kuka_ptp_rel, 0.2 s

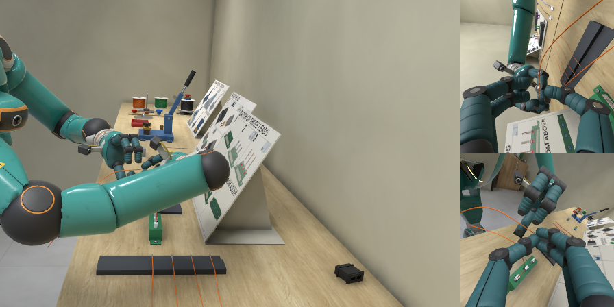R joints 58 34 -25 76 120 -92 -25, 450 -38 159, -45 85 -27, 64 51 57, 0, tips 0 -5 144, 12 6 146, -12 4 145. L joints 43 48 -48 126 33 -20 18, 421 -46 166, 41 -90 -15, -6 14 -99, 19, tips 0 19 130, 12 -17 130, -12 -17 131. Torso joints 451. Base. Camera 421 -1020 435, 21 95 -22, 98 -19 9

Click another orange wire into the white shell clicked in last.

R: GRIP(0.1)
L: GRIP(20.3)
L: SET_middle({middle_x 0.0, middle_y -1.1, middle_z -0.5})
